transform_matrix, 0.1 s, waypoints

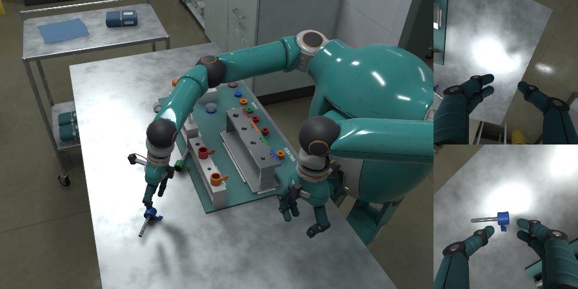R 644 -190 77, 16 -10 -98, -77 -64 -6, 38, tips 0 -28 146, 12 27 147, -12 27 147. L 480 199 253, 0 0 -100, -1 100 0, 40, tips 0 29 146, 12 -28 147, -12 -28 147. Base. Camera 942 547 945, -43 -62 -65, -82 57 0
right matrix: 0.624 -0.765 0.161 0.644 -0.761 -0.641 -0.096 -0.190 0.177 -0.062 -0.982 0.077; gripper: 0.038; thumb: 0.000 -0.028 0.146; index: 0.012 0.027 0.147; middle: -0.012 0.027 0.147
left matrix: -1.000 -0.005 0.003 0.480 -0.005 1.000 0.002 0.199 -0.003 0.002 -1.000 0.253; gripper: 0.040; thumb: 0.000 0.029 0.146; index: 0.012 -0.028 0.147; middle: -0.012 -0.028 0.147
base: 0.000 0.000 0.000

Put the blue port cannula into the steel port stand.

right matrix: 0.647 -0.742 0.174 0.651 -0.720 -0.670 -0.180 -0.181 0.250 -0.009 -0.968 0.073; gripper: 0.039; thumb: 0.000 -0.029 0.146; index: 0.012 0.027 0.146; middle: -0.012 0.027 0.146
left matrix: -1.000 -0.005 0.003 0.481 -0.005 1.000 0.001 0.198 -0.003 0.001 -1.000 0.253
base: 0.000 0.000 0.001
